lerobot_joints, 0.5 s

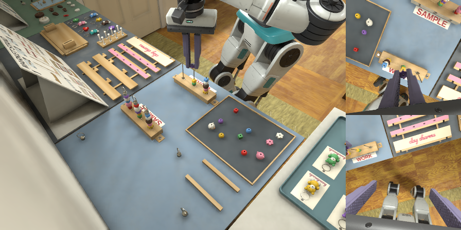R joints 105 0 -78 88 104 -102 90, 367 68 262, 0 0 -100, 0 -100 0, 128. L joints 65 55 -56 105 80 -106 102, 448 298 120, 0 1 -100, 84 -54 -1, 16. Torso joints 345. Base. Camera 650 843 565, -13 -63 -77, -95 30 -8
{"right_j1.pos": 104.7, "right_j2.pos": 0.4, "right_j3.pos": -78.2, "right_j4.pos": 87.8, "right_j5.pos": 104.5, "right_j6.pos": -102.1, "right_j7.pos": 90.5, "right_grip.pos": 100, "left_j1.pos": 65.5, "left_j2.pos": 55.0, "left_j3.pos": -56.4, "left_j4.pos": 105.1, "left_j5.pos": 79.6, "left_j6.pos": -106.2, "left_j7.pos": 101.5, "left_grip.pos": 13, "t1.pos": 345.4, "forward.pos": 0.0, "left.pos": 0.0, "turn_left.pos": 0.0}

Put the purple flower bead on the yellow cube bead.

{"right_j1.pos": 104.7, "right_j2.pos": 0.5, "right_j3.pos": -78.2, "right_j4.pos": 87.8, "right_j5.pos": 104.5, "right_j6.pos": -102.1, "right_j7.pos": 90.5, "right_grip.pos": 100, "left_j1.pos": 64.1, "left_j2.pos": 55.4, "left_j3.pos": -56.4, "left_j4.pos": 106.1, "left_j5.pos": 79.5, "left_j6.pos": -105.0, "left_j7.pos": 102.1, "left_grip.pos": 8, "t1.pos": 345.3, "forward.pos": 0.0, "left.pos": 0.0, "turn_left.pos": 0.0}
